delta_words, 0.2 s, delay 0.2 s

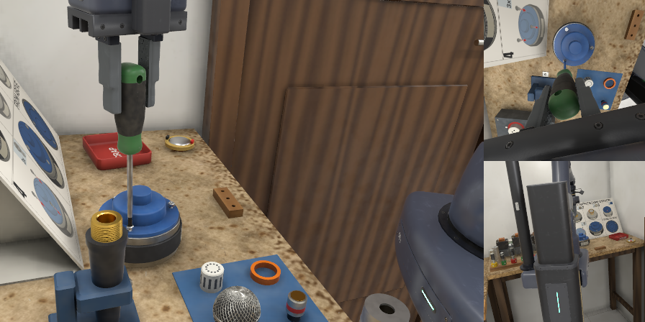R -104 169 496, 0 100 1, 69 -1 73, 33. Camera 392, 5 42 90, 99 -11 0

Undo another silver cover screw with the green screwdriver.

R right 2 down 2 near 2 ccw 54 tipright 1 close 9
